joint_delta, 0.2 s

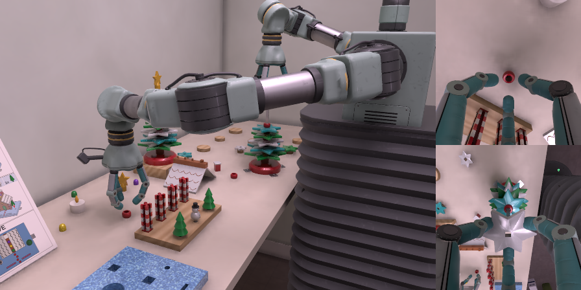R joints 109 28 -86 124 -106 111 91, 360 -83 262, 1 -1 -100, -86 50 -1, 46, tips 0 -32 146, 27 15 146, -27 16 146. L joints 79 50 -88 73 -125 98 -29, 565 396 48, 0 1 -100, 92 -38 0, 34, tips 0 25 147, 22 -12 146, -22 -12 147. Torso joints 330. Base. Camera 5 1040 455, 41 -86 -30, -90 -43 1

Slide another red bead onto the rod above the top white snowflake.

R490500494507490494510485t500511497i483492494m516493494 L479495504490501478507499i499501500m500500500 B500500500
